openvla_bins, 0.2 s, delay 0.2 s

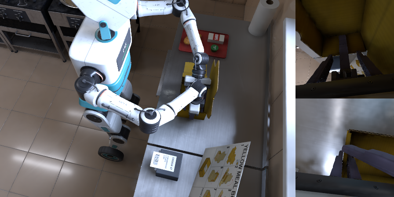R 237 94 1445, 2 54 84, 17 -83 53, 12. L 237 53 1389, -10 96 24, 99 13 -10, 76. Base. Camera 2185, -2 -49 -87

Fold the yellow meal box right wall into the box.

128 128 128 128 128 128 20 128 129 129 128 128 128 150 128 128 128
